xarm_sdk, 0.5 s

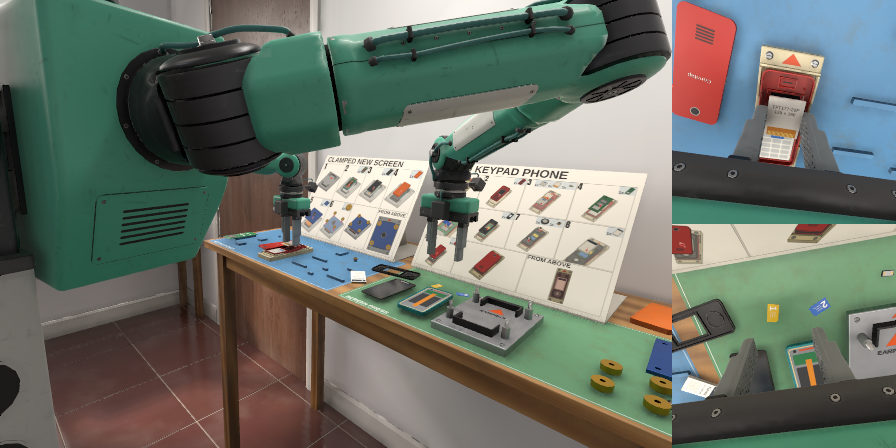R 582 -324 84, 0 0 -100, -18 -98 0, 54. L 572 108 40, -1 0 -100, -18 -98 1, 33. Base. Camera -192 -579 305, 80 56 -21, 58 -82 3
right.set_servo_cartesian([582.3, -324.2, 84.2, -179.9, 0.1, -10.3])
right.set_gripper_position(418)
left.set_servo_cartesian([571.8, 107.7, 39.9, 179.6, 0.8, -10.5])
left.set_gripper_position(256)
base.move(0.0, 0.0, 0.0)

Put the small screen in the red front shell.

right.set_servo_cartesian([582.3, -324.2, 84.2, -179.9, 0.0, -10.3])
left.set_servo_cartesian([571.5, 108.8, 29.0, 179.6, 0.8, -10.5])
left.set_gripper_position(234)
base.move(-0.1, -0.1, 0.0)
